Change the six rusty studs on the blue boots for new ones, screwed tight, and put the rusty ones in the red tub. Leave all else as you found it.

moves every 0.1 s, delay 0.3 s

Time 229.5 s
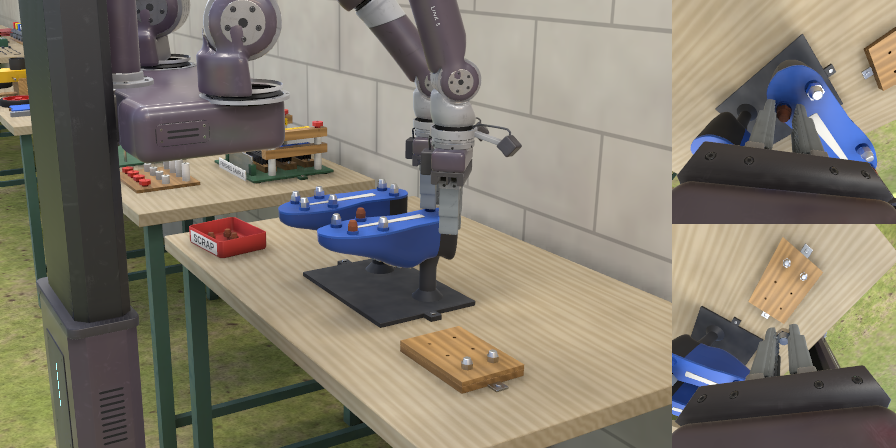C517 R543603580500600501473501404016e513482575 L543613651499600500465500406025e493506651

L499499500500558500500
L499499501500558500500
L498499500500558500500
L498499501500559499500
L498499500500559499500
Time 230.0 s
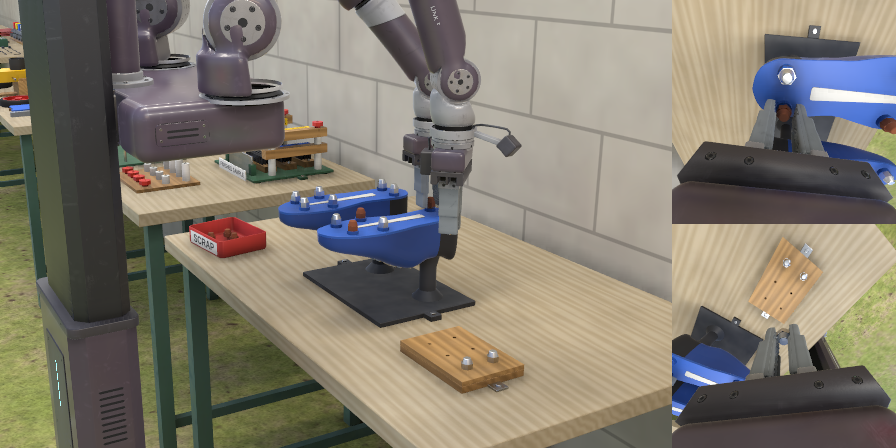C517 R543603580500600501473501404016e513481575 L543613651499600500402499482025e493506652

L499499500500558500500
L499499500501558500500
L499500501500558500500
L498499501500559500500
L498499501500559499500
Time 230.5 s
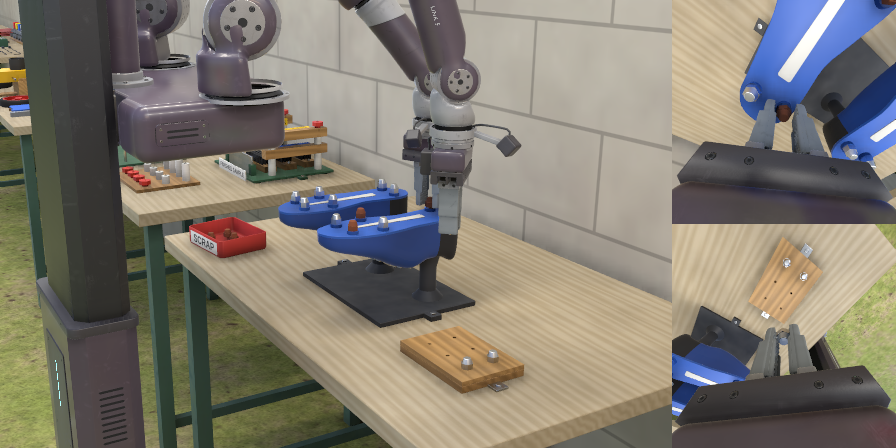C517 R543603580500600501473501404016e513481575 L543613651499600500428500569025e493506652

L499499500500558499500
L499499500500558500500
L498499500501558500500
L499499500501558499500
L499499500500558499500
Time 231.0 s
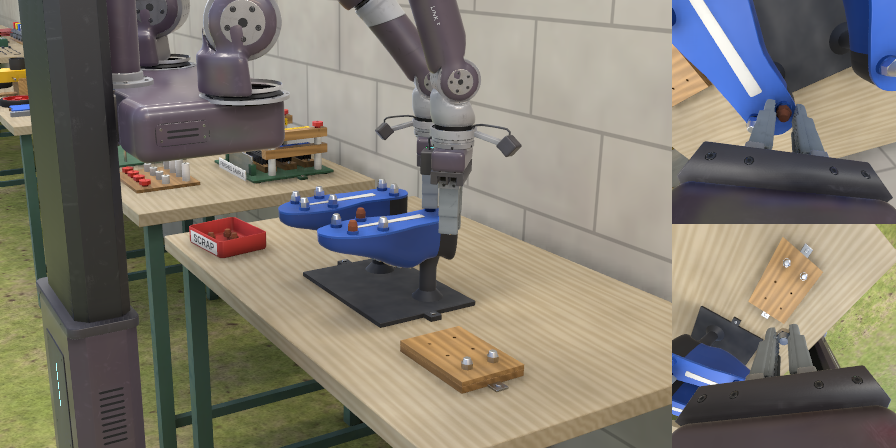C517 R543603580500600501473501404016e513481575 L543613651500600499524501597025e493506652

L499499501500558500500
L498499501500546500475
L498499501500524500500
hold
L498499500
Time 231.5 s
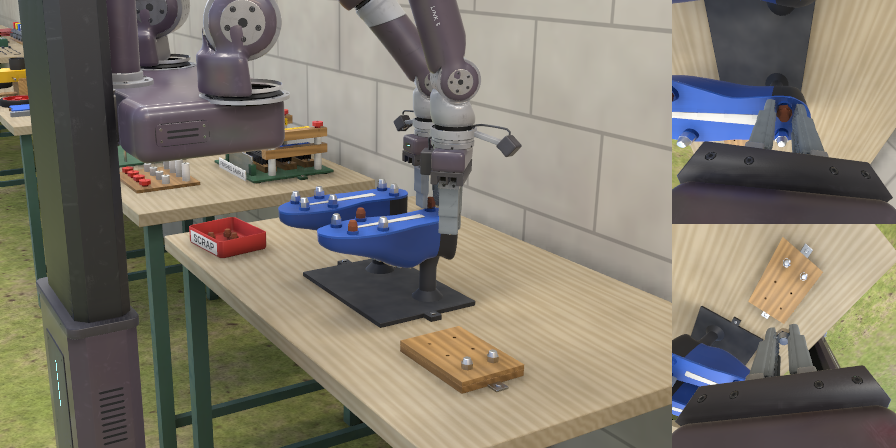C517 R543603580500600501473501404016e513481575 L543613651499600500596501529025e493506652

L498498500500487500500
L498498500500466500500
L498497500500449500500
L498497500500443500500
L498497500500443500500
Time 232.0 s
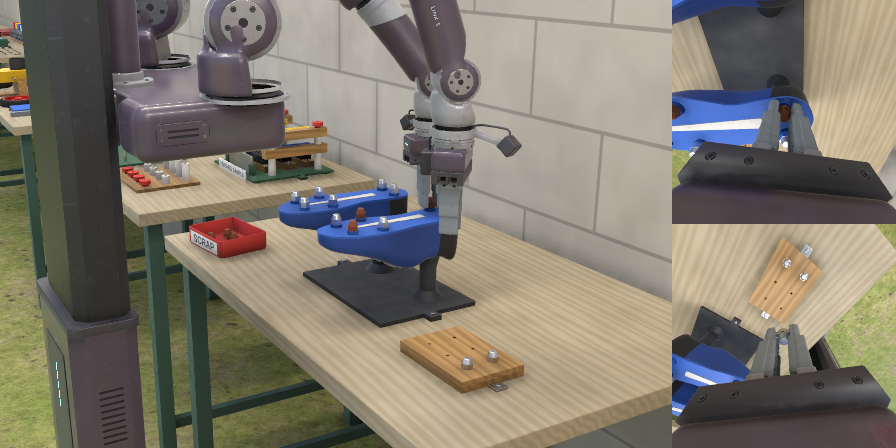C517 R543603580500600501473500404016e513481575 L543613651499600500595501530016e493506652

L498497500500443500500
L498497500500442500500
L498497500499443500500
L498497500499443500500
L498497500500442501500
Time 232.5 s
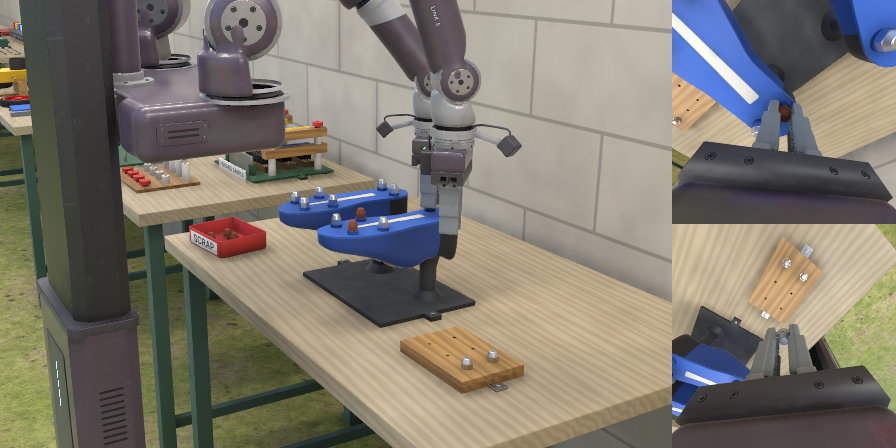C517 R543603580500600501473500404016e513481575 L543613651500600500525500597016e493506651

L498497500500442501500
L498497501499443500500
L498497501499443500500
L498497501500443500500
L498497501500443500500
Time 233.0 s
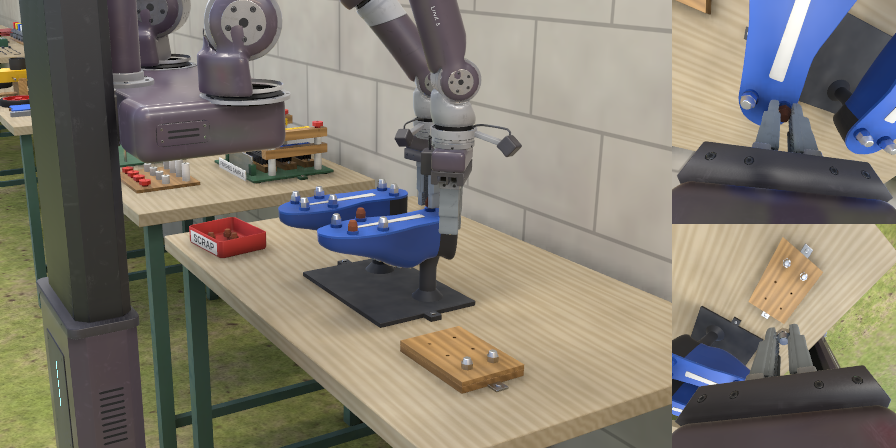C517 R543603580500600501473500404016e513481575 L543613651499600500430499571016e494506651

L498497501500443500500
L498497501500442500500
L498497501500442500500
L498497501500443500500
L498497501500443500500
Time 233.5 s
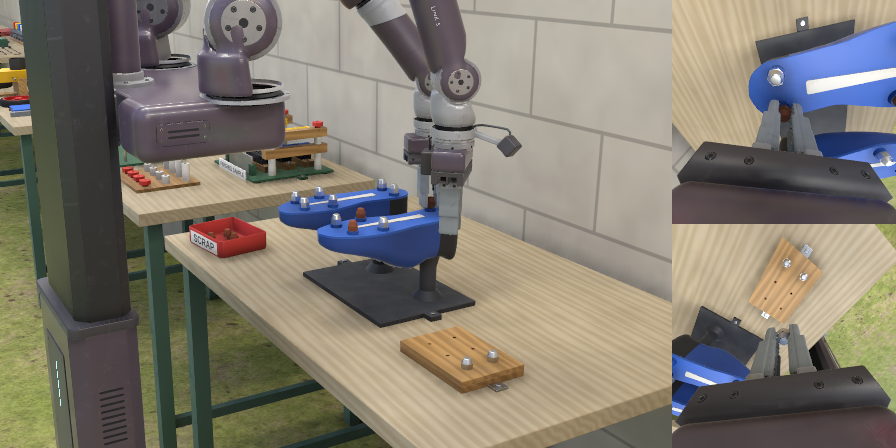C517 R543603580500600501473501404016e513481575 L543613651500600500406500467016e494505651

L498496501499455500500
L498494501500477500500
L498494500500493500500
hold
hold
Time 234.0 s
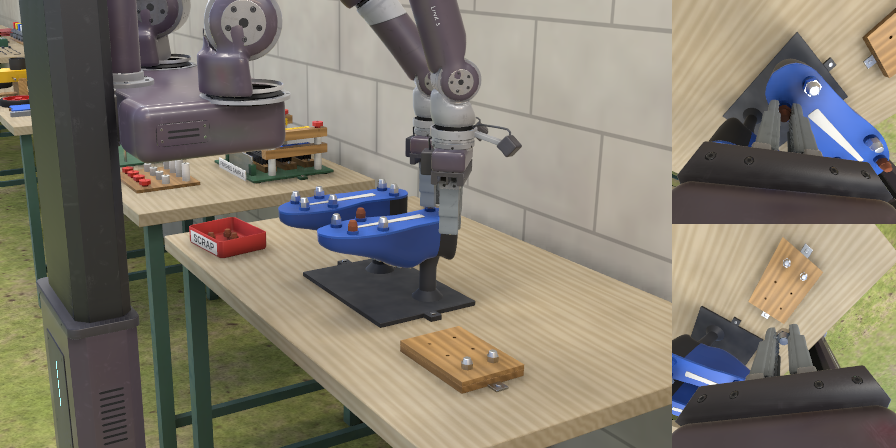C517 R543603580500600501473501404016e513481575 L543612651500600499458499409016e494505652

hold
hold
Re501500500 L498490501e496497501
R498499502499499500500 L495481503
R498499509499494500500 L482476511500503500500
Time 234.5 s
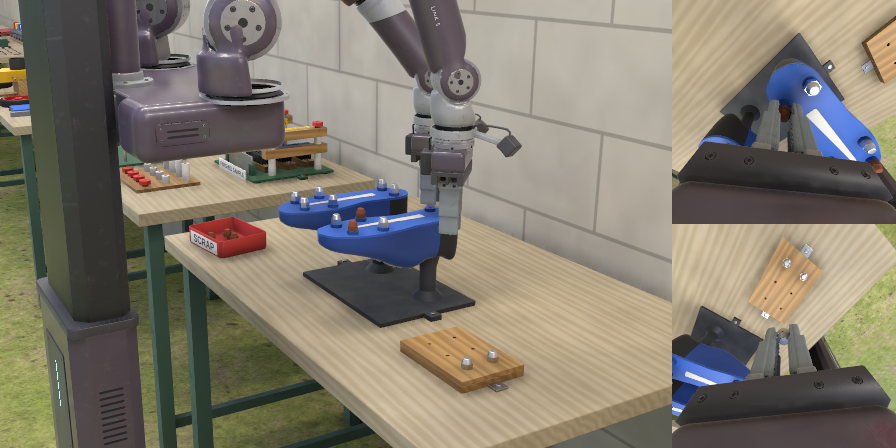C517 R543603580500600501473501404016e513482575 L543611651500600500461500408016e493504651

R498498520500489500500 L467477521500505500500
R498498537500486500500 L454485531500506501500
R498498552500485499500 L446493536500506501500
R499499561501485500500 L443498537500506501500
R499499564501486500500 L444500537501507501500
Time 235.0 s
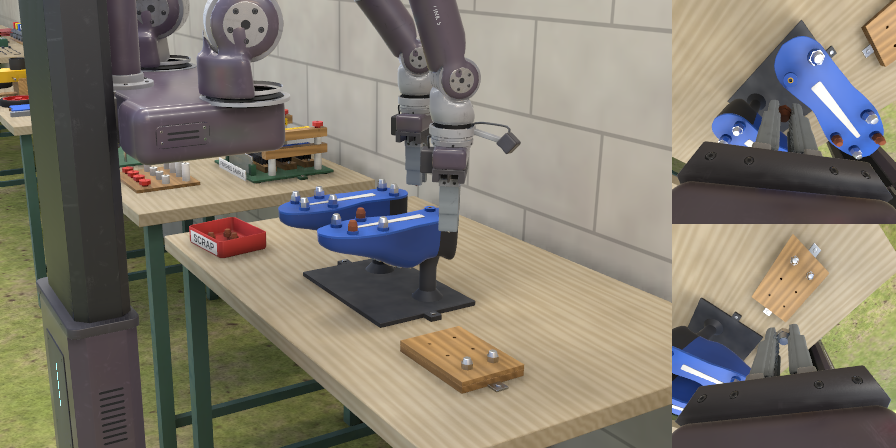C517 R543603585499600500483500401016e513482578 L535602656501600500456500410016e488495654

R499499565501486500500 L444501536501507501500
R499499565502486500500 L443502536501507501500
R498499565502486500500 L443503536501506501500
R498498565502485500500 L443504536501506501500
R498498560501485500500 L444505536501506501500
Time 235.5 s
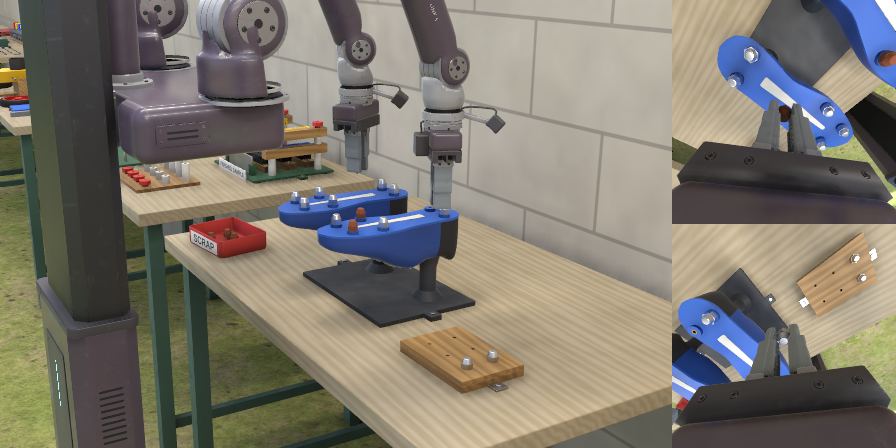C517 R543603617500600499509499400016e512485596 L507601675501600499446500416016e476483666

R499499552501486500500 L444506536500507501500
R499499538501488500500 L444508535500507501500
R499499524501491500500 L444510535501507501500
R500499511501495500500 L445513535502506501500
R500499503 L445515534501506501500
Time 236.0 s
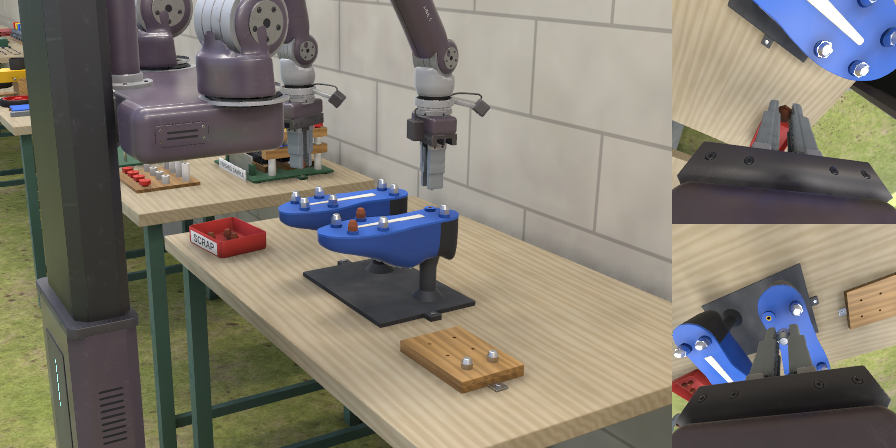C517 R543603647500600499534499406016e510492613 L479604694501600499437499423016e463480681

L446519533501506501500
L447524532501507501500
L450531530501507501500
L456536528501507501500
L466541521500507500500
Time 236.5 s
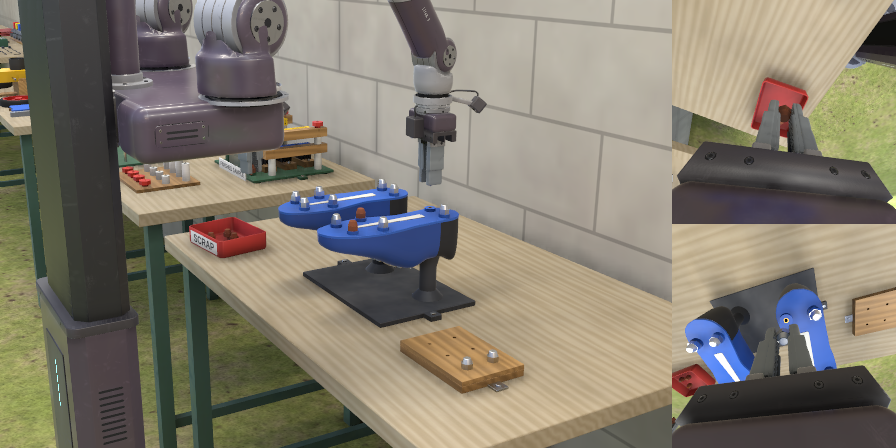C517 R543603651500600500540500408016e510494616 L452612712500600499429500430016e447485698

L477541515500506500500
L488533508501505500500
L495522503501504500500
L498510500501503500500
L499503499
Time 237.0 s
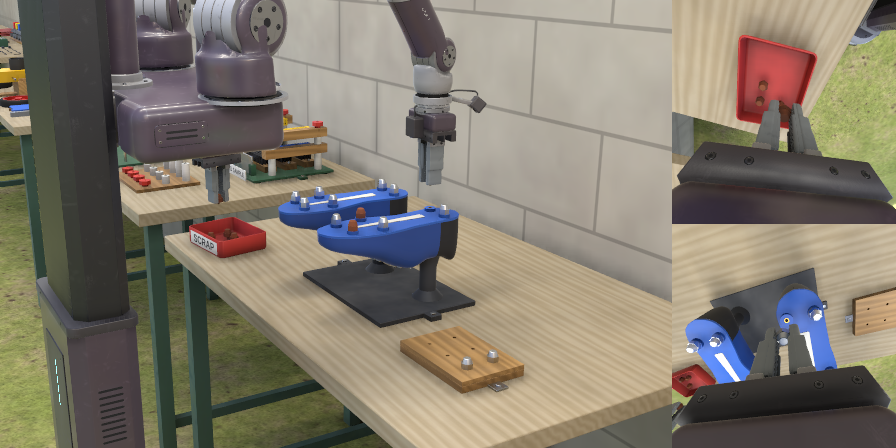C517 R543603652500600500540500408016e510494616 L434632724500600499421499439016e433504715

hold
hold
hold
hold
R500499497 L501499498
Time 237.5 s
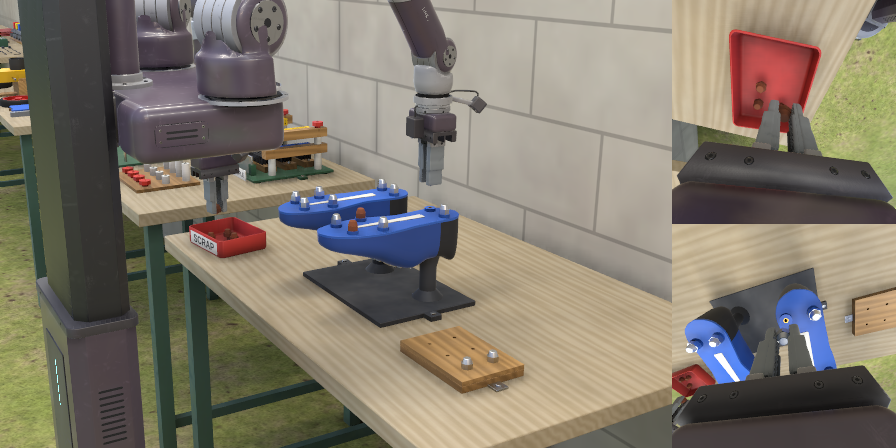C517 R543603651500600500540500408016e510494616 L433637724500600500419500441016e432510715

hold
R500499497 L500499498
hold
hold
R500506498 L500507498
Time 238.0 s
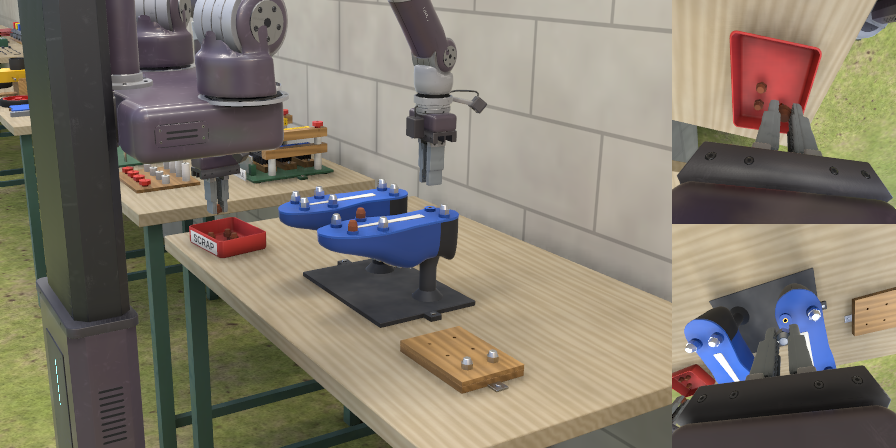C517 R543603651500600500540500408016e510494616 L434637724500600500419499441016e432510715

R500512498 L500515498
R500516497 L500521498
R500516498 L500524499
R499515497 L499524499
R500511499 L499521499
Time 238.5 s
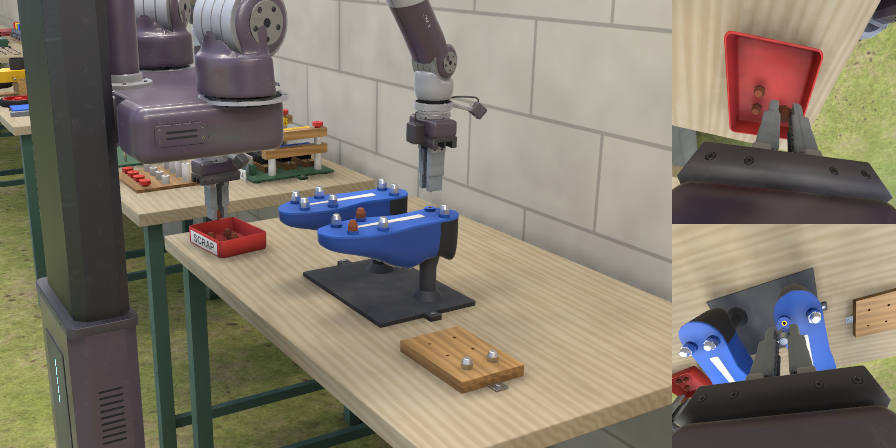C517 R543606651500600500540500408016e511496616 L434641724500600499419499441016e432513715

R499507498 L500516499
R499504498 L500512499
R499503498 L500507499
R500503499 L499504499501500500510
hold
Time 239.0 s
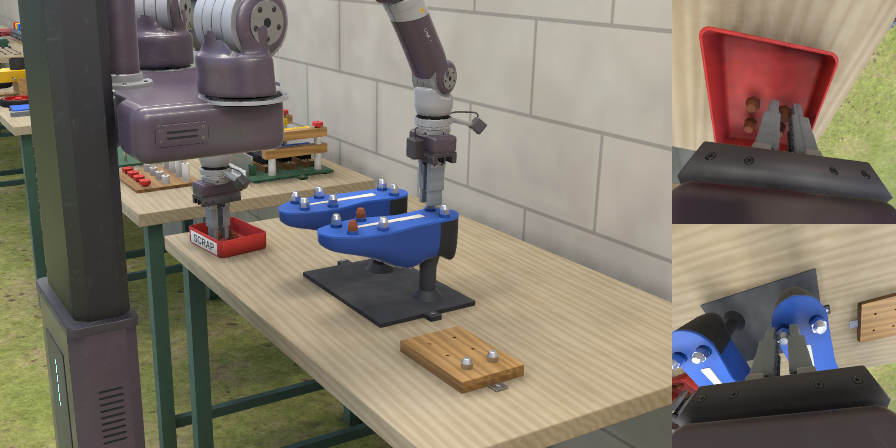C517 R543613650500600500540500408016e512501618 L434653724500600499419499441016e432526715

hold
L501499499
hold
hold
hold
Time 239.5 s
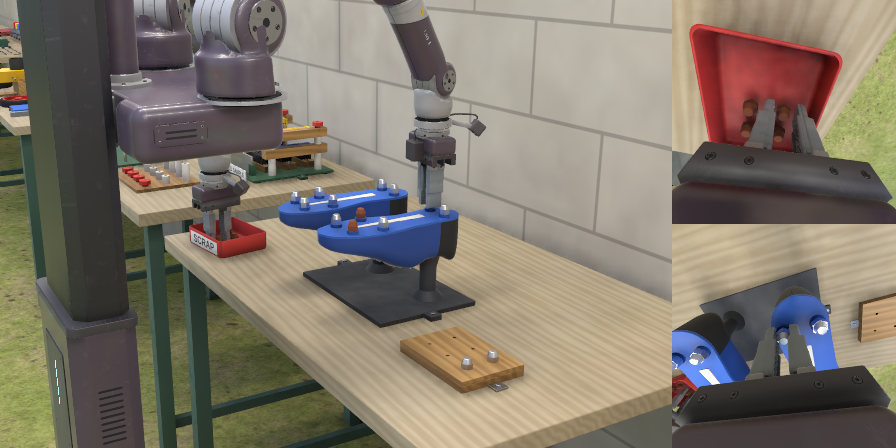C517 R543613650500600500540500408016e512502618 L433655724500600500419500441026e432528714

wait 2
R501501498500525500500 L500494499
R501501498500550500500 L500488499
R501501498500562500500 L500479499
R501501498500562500500 L500472498
R501501498500562500500 L500468498
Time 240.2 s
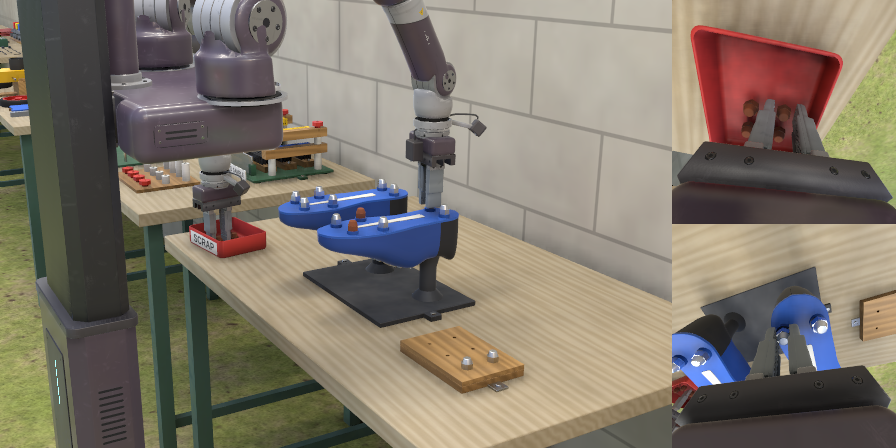C517 R543613650500600500529500404016e513502618 L434654724500600500419500441026e432527713

R501501498499563500500 L500466498499500500504
R500501498499564500500 L501464498
R500501498500563500500 L502464498
R500501497500563500500 L502465496500500500500
R500501497500563501500 L503465495
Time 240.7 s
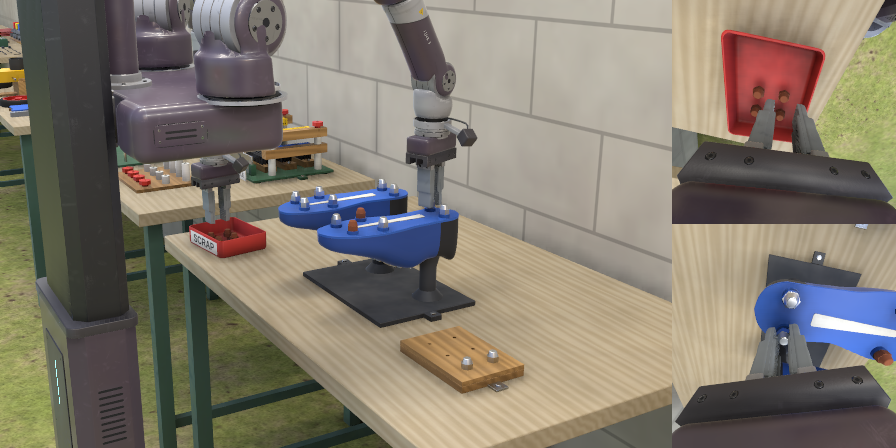C517 R543613651500600500427500431016e513501618 L433640723500600500419500441027e432514713

R500501497500563501500 L504465494
R500501497499563501500 L506465492
R499501497499563500500 L508467490
R499501497500563500500e498503499 L510468489
R499501497500563500500 L513470486e506474479
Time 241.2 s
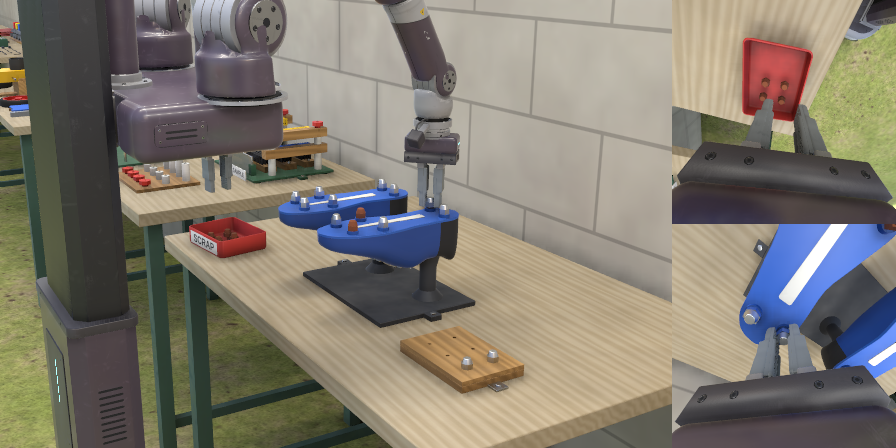C517 R543613651500600500407500536016e513501618 L435622722500600500419500441030e433496709

R499501498500563501500 L515472483e508478476
R499501498500563501500e501503500 L518478479e511481479
R499501498500564501500 L521483476
R499501498500563500500 L523490475
R499501498500563500500 L524495474
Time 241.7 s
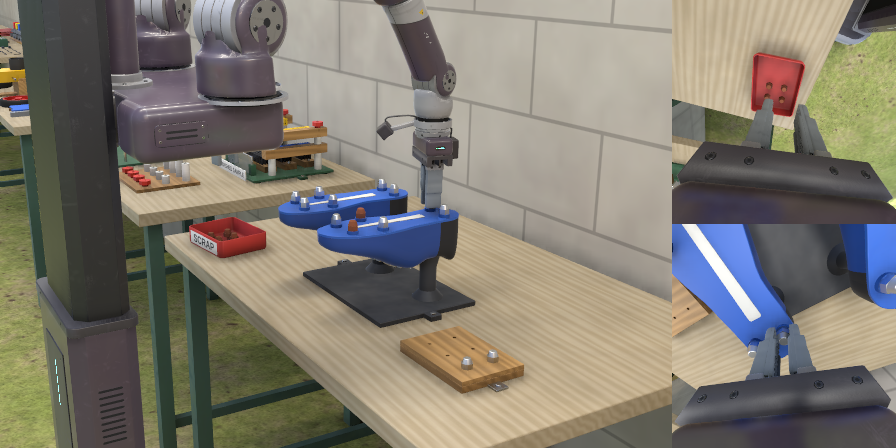C517 R543613651500600500491500600016e513502618 L441606717500600500419500441030e435481699

R499500498500563501500 L525499474
R499500499500563501500 L525500473
R499500499500563500500 L525500473
R500500499500558500500 L525500472
R500499499500538500500 L525500472499500499500
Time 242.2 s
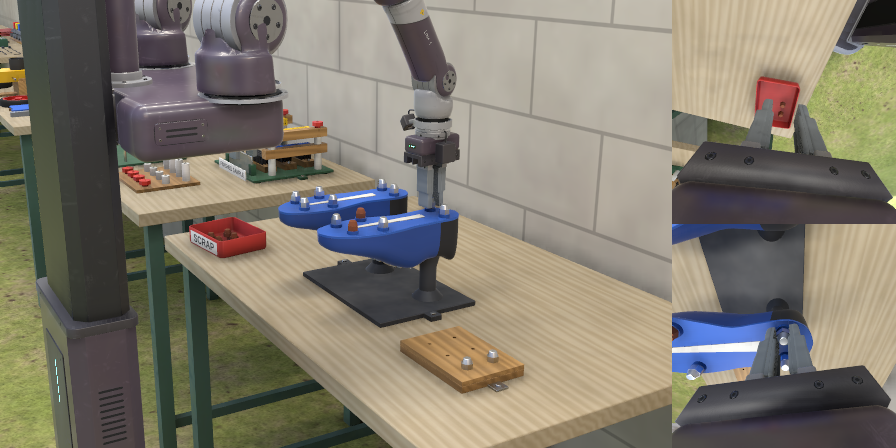C517 R543613650500600500586500551016e513502618 L452602705499600500419499441030e444476690

R500497499500515500500 L524501474
L520501478
L515500482
L508499489
hold
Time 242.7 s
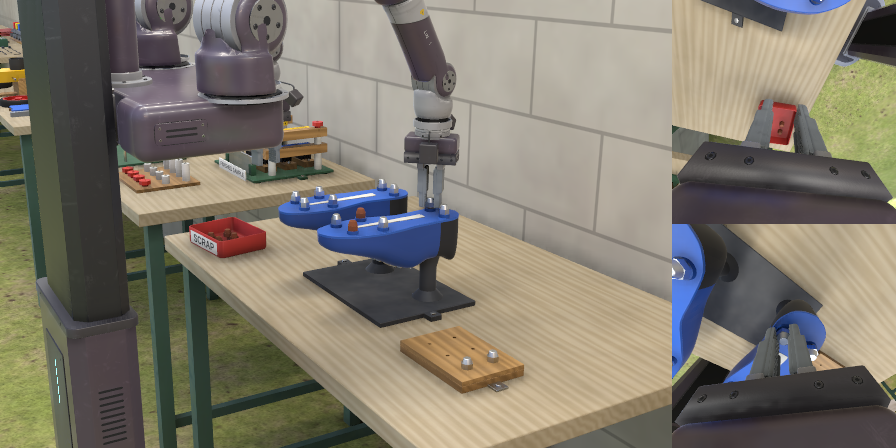C517 R543613650500600500597500475016e513501618 L465602691499600500419499441030e454476681

L500499498
hold
R499499499
hold
hold
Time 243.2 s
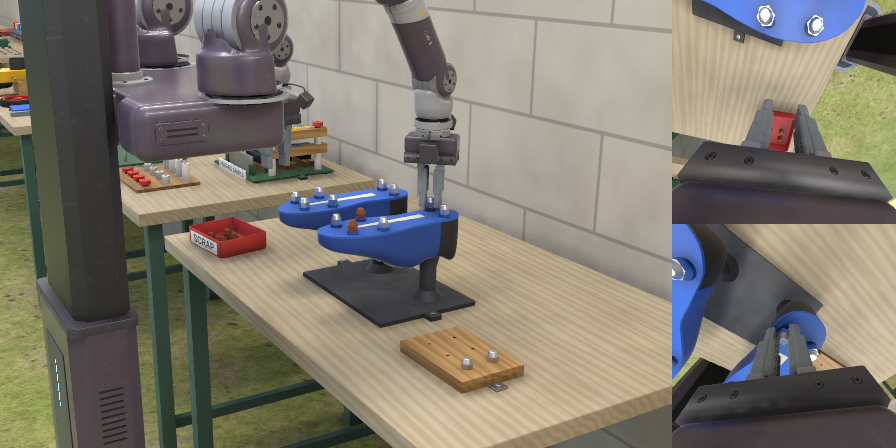C517 R543613650500600500597500474016e513501618 L469602687500600500419499441030e457476678

hold
R499499499500500500510 L499500500498500499500
R499499499500496500509 L499499500497502498500e494501503
R500499499500476500500 L500499499498515497500
R500499499500454500500 L500499499500529498500
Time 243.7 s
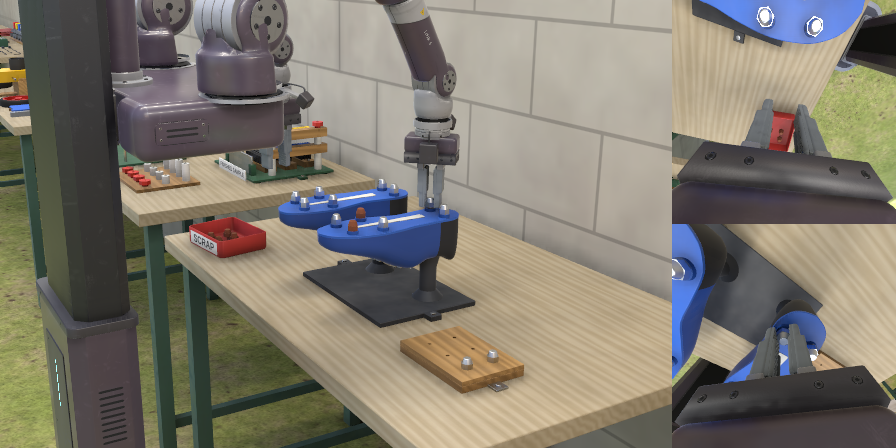C517 R543613650500600500597500475017e513501618 L469602687500600499419499441030e457476678

R500500499500442500500 L499499499501536499500
R499500499500439500500 L499499499501537499500
R499500499501439500500 L500499499501537499500
R499500499501439500500 L499499499501538499500
R499499499501439500500 L499499499501538499500
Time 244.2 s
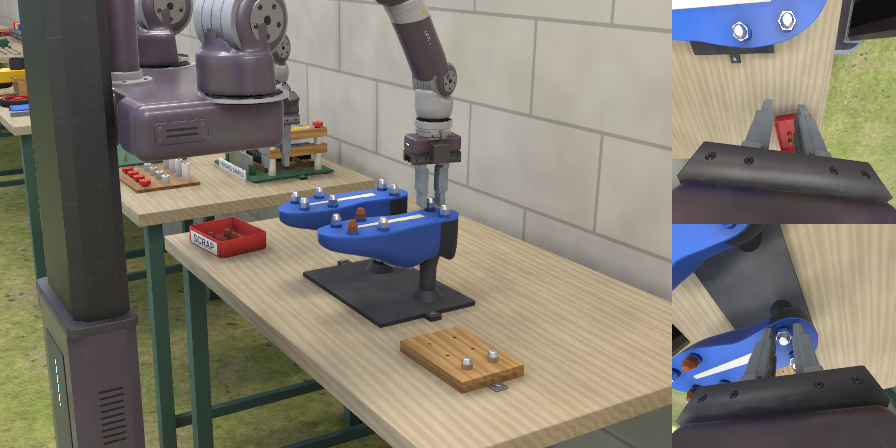C517 R543613650500600500592500538025e513501618 L469602687502600496402501478030e453478677

R499499499500439500500 L499500499501537498500
R500499499500439499500e500502501 L499500499501537498500e501501501
R500499499500439499500 L499499499501537499500
R500499500501440500500 L500499499501537499500
R499500499500440500500 L500500499501537499500
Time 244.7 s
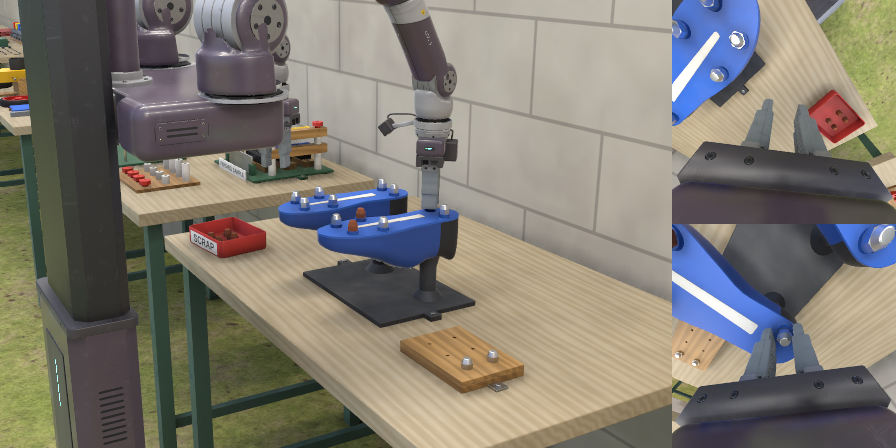C517 R543613650500600500497500600025e513501618 L469602687503600496413504550030e450479675

R499499499500439500500 L499499499501537499500
R499499499500439500500 L499499499501537499500
R499499499500439500500 L499499499501537498500
R500499499501439500500 L499499499502537498500
R500499499501440500500 L499499499502537499500
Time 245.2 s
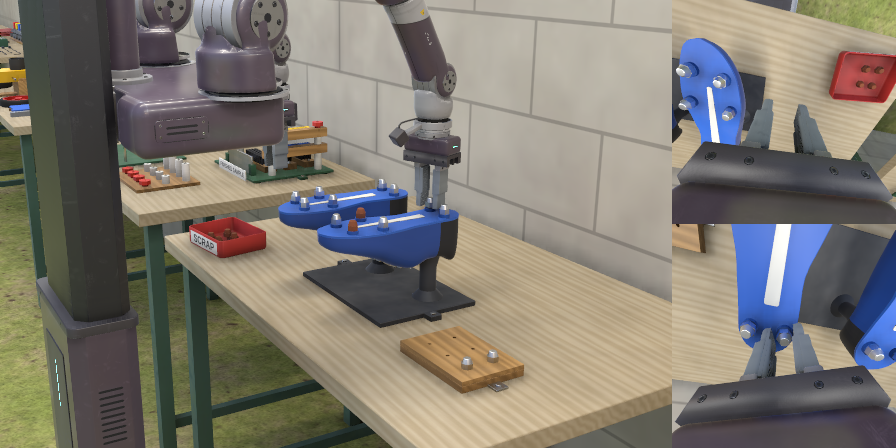C517 R543613651500600500415500553025e513501618 L469602687502600496457505590030e449479674

R499499499500440500500 L500499499501537499500
R499499499500439499500 L500499499501537499500
R499499499501439499500 L500499499501537499500
R499499499501439500500 L499499499501538499500
R500499499500439500500 L499499499501537499500
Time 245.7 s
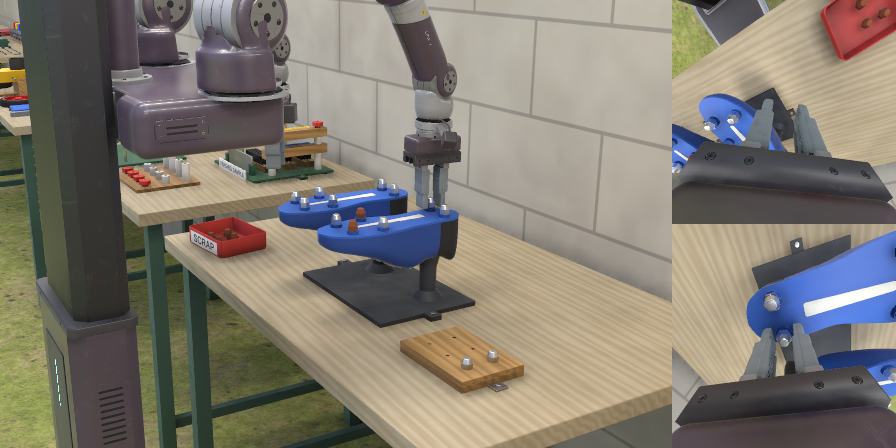C517 R543613650500600500420500441025e513501619 L469602687502600496529503596030e446480672

R500499499500439500500 L499499499502537498500
R499499499500443500475 L499500499501537498500
R499499499501464500500 L499499499501537499500
R499499499501490500500 L499499499501537499500
R499499499500523500500 L499499499501537499500
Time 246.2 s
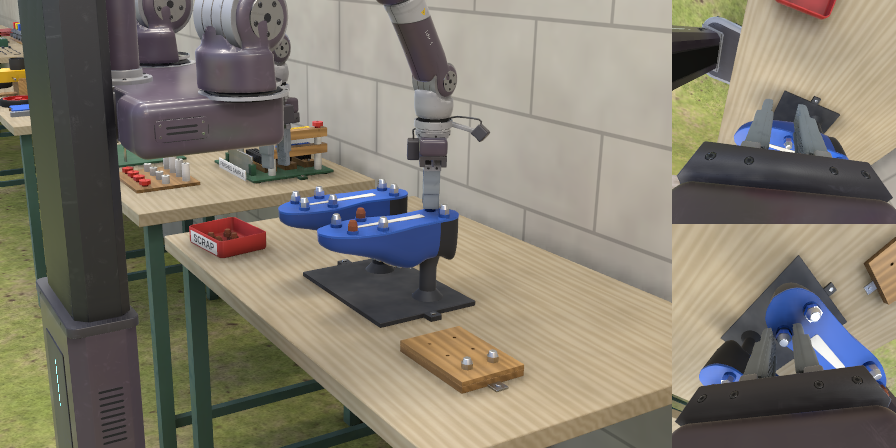C517 R543613650500600500505500400025e513501619 L469602687502600496578500562030e445481671

R499499498500548500500e498503498 L499499499502537499500
R499499499500560500500 L500499499503537500500
R499499499500562500500 L500499499504535501500
R499499499499563500500 L500498499503522501500
R499499499499562500500 L499500499501508501500
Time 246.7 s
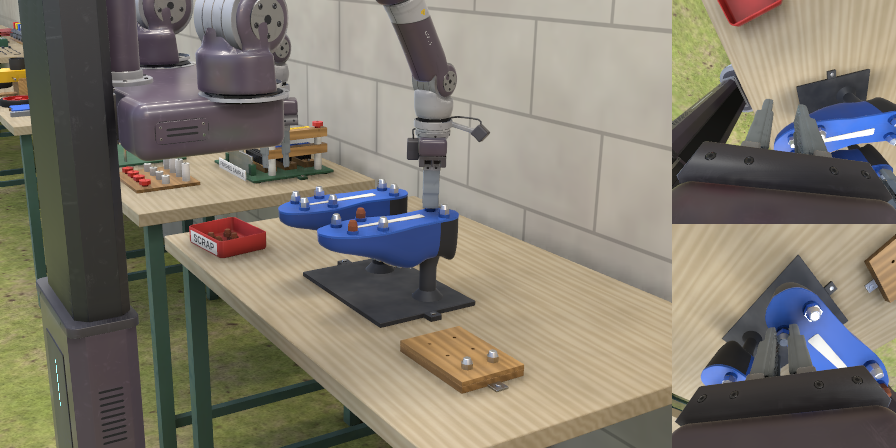C517 R543613651500600500482500402016e513501618 L469602687502600497600498500030e444482670

R499499499500562500500
R499499499500563501500
R499499499500562501500
R500499499500562500500
R500499499500563500500
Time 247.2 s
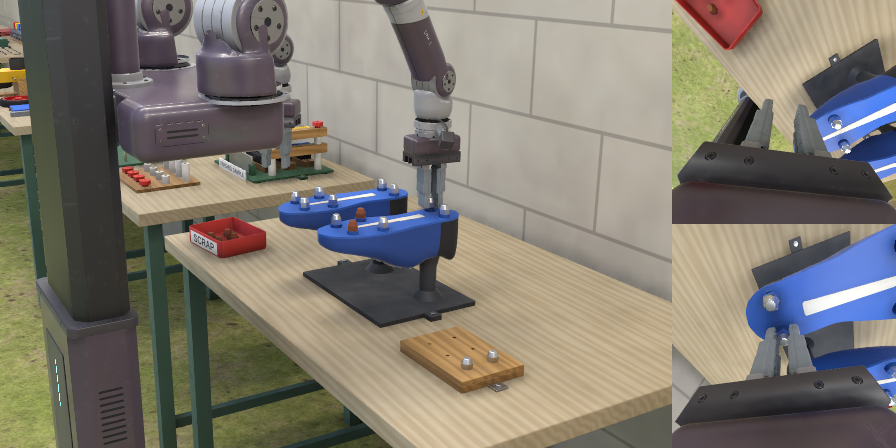C517 R543613651500600500404500474016e513501618 L469602687499600499596500473030e444482669

R500499499500563501500
R500499499500563501500 L500499499
R500499499500563500500
R500499499500562500500
R500499499500562500500
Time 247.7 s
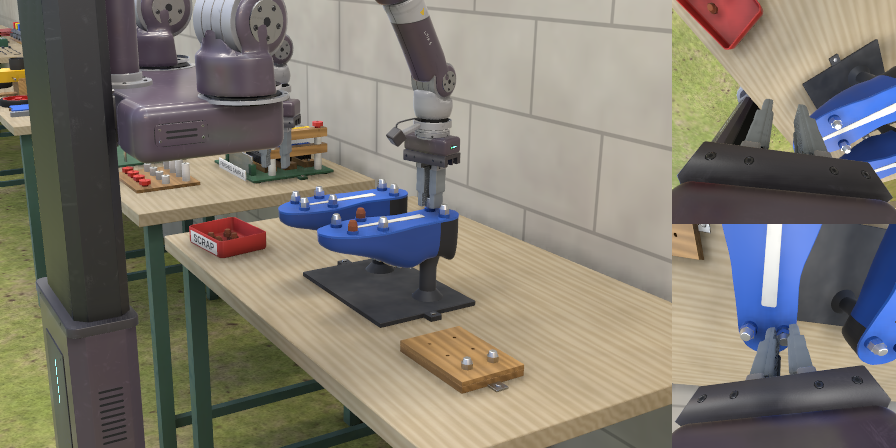C517 R543613651500600500434500575016e513501619 L469602687500600499596500474030e444482669

R500499499500562500500
R500499499500563501500
R500499499500562501500
R500499498500563500500
R500499498499563500500
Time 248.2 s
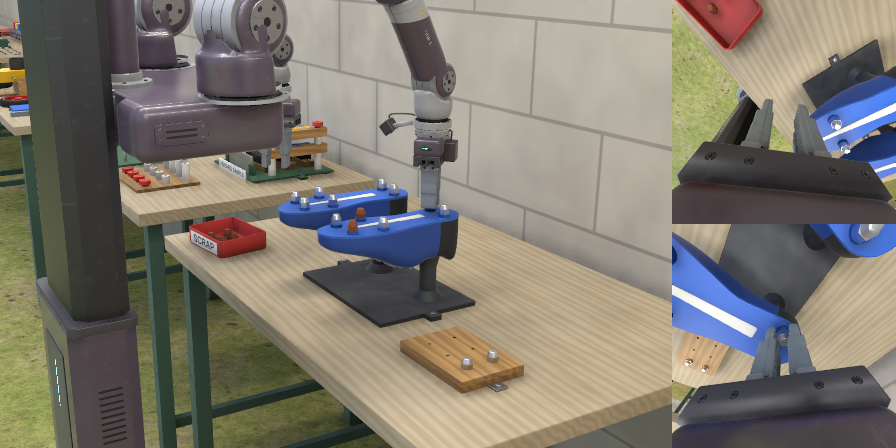C517 R543613651500600500539500592016e513501619 L469602687500600499596500474030e444482669

R500499498499562500500
R500499498499562500500
R500499498500559500500
R500499498500538500500
hold
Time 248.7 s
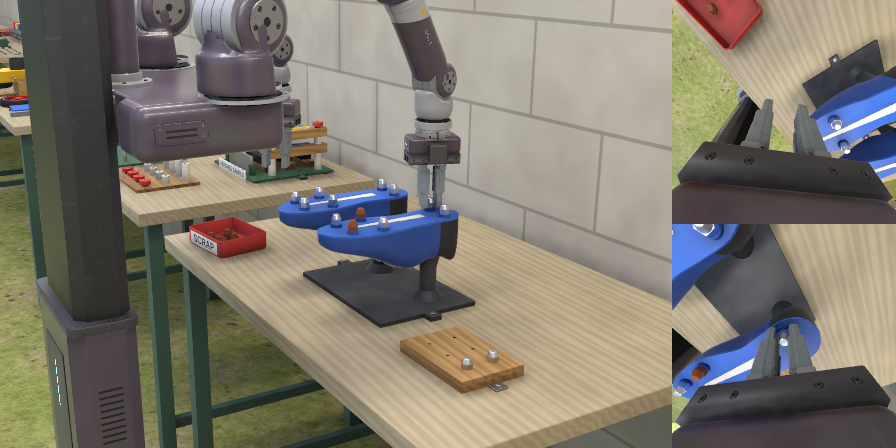C517 R543614651500600500600500505016e513501619 L469602687500600499597500474030e444482669

hold
hold
R499499498500500500510
R499499498500500500509
hold
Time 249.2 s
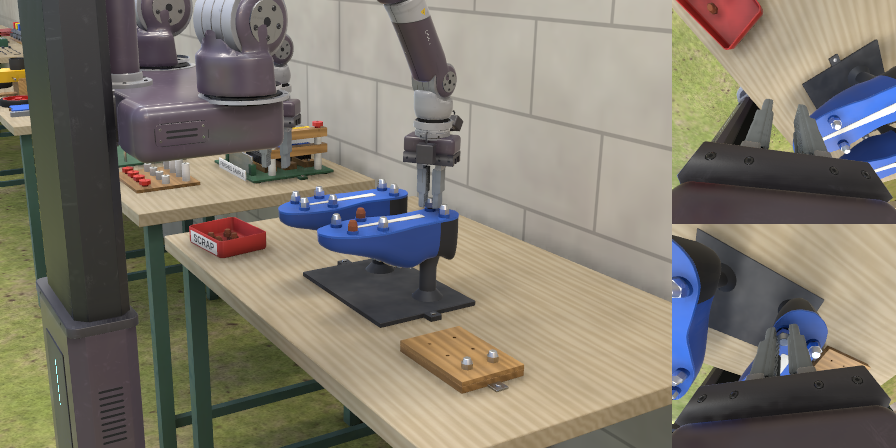C517 R543614651500600500592500461016e514501619 L469602687500600499597500474030e444482669

R500499499
R500499500500486500500
R499499500500463500500
R499499499500446500500
R499499499500441500500
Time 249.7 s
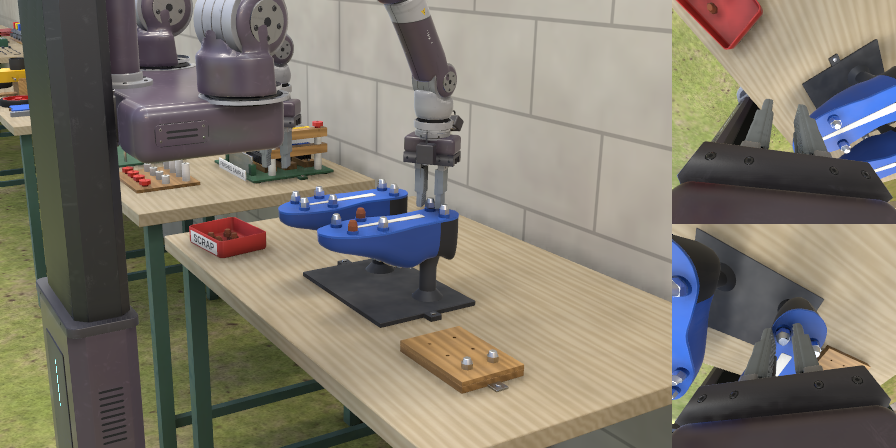C517 R543613650500600500592500462025e514501619 L469602687500600499596500474030e444482669

R499499499500440500500
R499499499501439500500
R499500499501439500500
R500499499501439500500
R500499499500439500500
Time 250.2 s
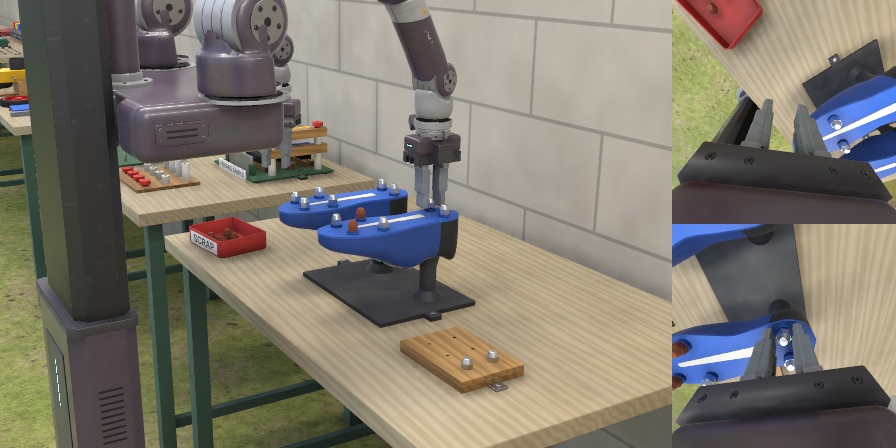C517 R543613651500600500584500555025e514501619 L469602687500600499596500474030e444482669

R500499499500440499500
R499500499500440499500
R499499499500439500500
R499499499500439500500
R499499499501440500500
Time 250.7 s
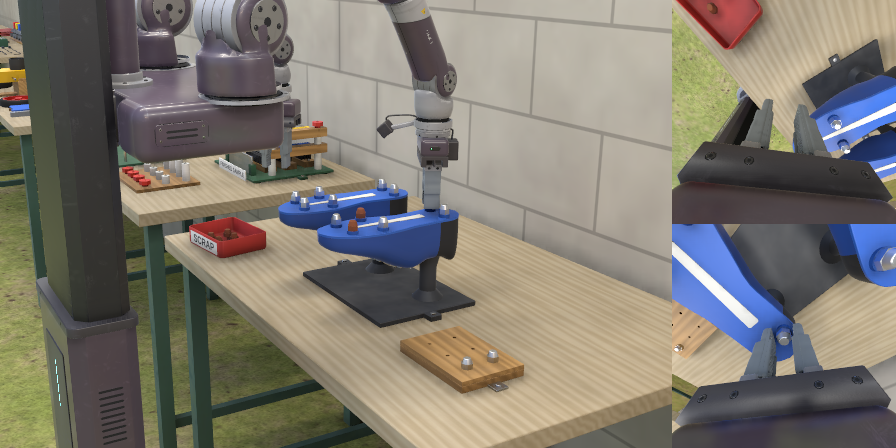C517 R543613650500600500490500600025e514501619 L469602687500600499596500474030e444482669

R499499499501440500500
R500499499500439500500
R500499499500439500500
R499499499500439500500
R499499499500439500500
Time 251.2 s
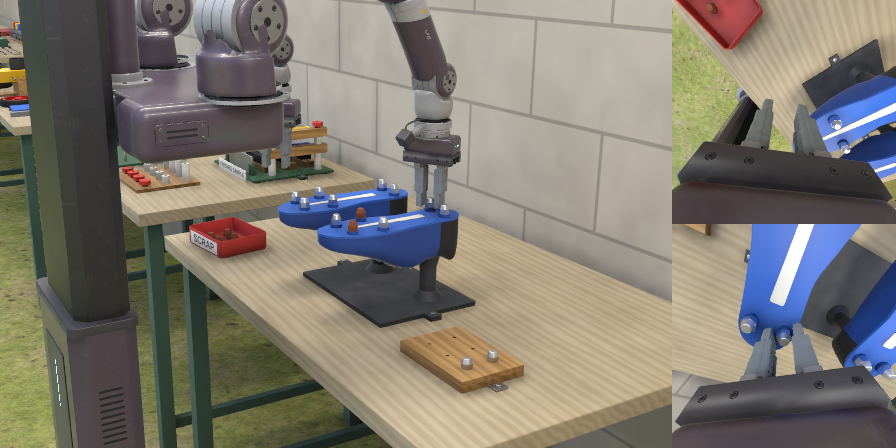C517 R543613650500600500407500537025e514500619 L469602687500600499596500474030e444482669

R499500499501439499500
R499500499501439499500
R500499499500440500500
R500499499500440500500
R499499499501439500500
